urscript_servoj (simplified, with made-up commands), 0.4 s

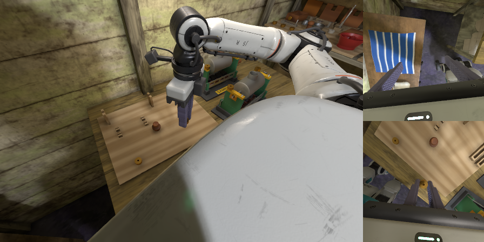R joints 67 70 -56 132 -88 104 40, 331 -286 163, 1 0 -100, 34 -94 0, 25. L joints -34 128 38 86 121 -90 19, 466 398 295, 0 0 -100, 0 -100 0, 128. Torso joints 383. Base. Head -46 50. Camera 123 -55 527, 45 -46 -77, -72 -70 0
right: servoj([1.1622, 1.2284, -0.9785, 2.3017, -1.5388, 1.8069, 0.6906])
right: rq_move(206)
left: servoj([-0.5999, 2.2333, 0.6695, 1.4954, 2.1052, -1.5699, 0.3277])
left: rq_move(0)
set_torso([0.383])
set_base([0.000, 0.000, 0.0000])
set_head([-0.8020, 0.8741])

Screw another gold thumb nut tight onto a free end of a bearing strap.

right: servoj([1.1345, 1.5089, -0.9098, 2.2492, -1.4501, 1.7649, 0.1035])
right: rq_move(216)
set_base([0.000, 0.000, -0.0002])
